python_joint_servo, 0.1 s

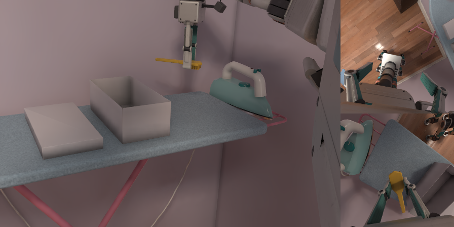R joints 92 78 -76 50 -145 128 -75, 429 -825 1040, 0 0 -100, 0 100 0, 37. L joints 132 4 -84 90 -89 119 -129, 339 -48 1271, 0 0 -100, 0 -100 0, 144. Torso joints 311. Camera 174 248 1281, 26 -90 -35, -96 -29 4
right.servo_j([1.606, 1.366, -1.323, 0.875, -2.534, 2.228, -1.301])
right.gripper.move(0.037)
left.servo_j([2.307, 0.073, -1.468, 1.577, -1.547, 2.085, -2.258])
left.gripper.move(0.144)
torso.move(0.311)

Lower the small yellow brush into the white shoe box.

right.servo_j([1.619, 1.356, -1.351, 0.952, -2.509, 2.233, -1.555])
right.gripper.move(0.001)
left.servo_j([2.307, 0.074, -1.468, 1.578, -1.547, 2.085, -2.257])
